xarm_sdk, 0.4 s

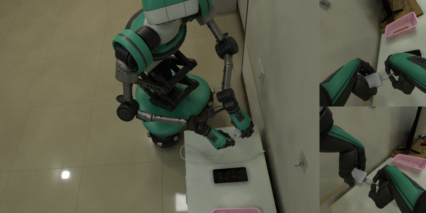R 603 -101 142, 31 62 -72, 93 -34 11, 0, tips 17 41 103, 19 52 107, 7 45 62, -10 43 56, -22 42 51. L 616 -63 184, 1 7 -100, -98 18 0, 35, tips 6 -21 123, 21 -70 125, 4 -73 125, -13 -76 122, -28 -67 109. Camera 946 -612 1410, -50 27 -82, 69 70 -19
right.set_servo_cartesian([603.0, -101.3, 142.5, 171.0, -43.0, 76.1])
right.set_gripper_position(0)
right.move_thumb(17.4, 41.3, 103.2)
right.move_index(19.2, 51.6, 107.3)
right.move_middle(6.5, 45.1, 62.5)
right.move_ring(-10.2, 42.5, 56.2)
right.move_little(-21.8, 41.6, 51.0)
left.set_servo_cartesian([615.7, -63.3, 183.6, 179.8, 4.1, -100.4])
left.set_gripper_position(310)
left.move_thumb(6.2, -21.3, 123.1)
left.move_index(21.3, -69.7, 125.4)
left.move_middle(4.0, -73.0, 125.2)
left.move_ring(-13.0, -75.9, 121.7)
left.move_little(-27.6, -67.3, 109.1)

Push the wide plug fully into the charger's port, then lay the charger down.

right.set_servo_cartesian([606.0, -91.5, 149.1, 172.5, -43.5, 71.1])
right.move_thumb(19.9, 55.7, 94.7)
right.move_index(22.8, 35.4, 95.7)
right.move_middle(6.5, 44.4, 63.2)
right.move_ring(-10.3, 42.8, 56.1)
right.move_little(-21.4, 41.4, 51.2)
left.set_servo_cartesian([610.7, -71.3, 179.9, 179.5, 3.5, -100.9])
left.set_gripper_position(180)
left.move_thumb(19.3, -67.2, 102.3)
left.move_index(20.4, -43.7, 116.6)
left.move_middle(4.7, -58.6, 120.9)
left.move_ring(-12.2, -68.4, 119.9)
left.move_little(-27.6, -64.4, 109.1)
